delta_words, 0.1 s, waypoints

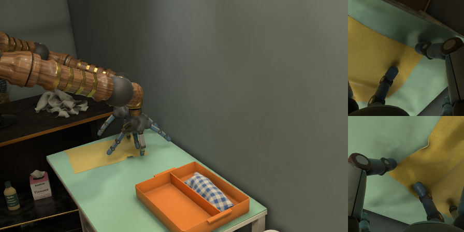R -225 873 1652, 0 100 0, -34 0 94, 54, tips 0 -37 179, 145 0 158, 0 37 179, -146 0 157. L -299 873 1838, 0 100 -1, -15 1 99, 53, tips 0 37 179, 146 0 157, 0 -36 179, -146 0 157. Base. Camera 900, -3 40 92, 100 7 0

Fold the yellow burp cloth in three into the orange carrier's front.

R down 9 tipaway 0 close 10t500505500i501500499m500495500r500500500 L left 1 down 9 near 1 ccw 1 close 10t500495500i500500500m500505500r500500500 B500500500
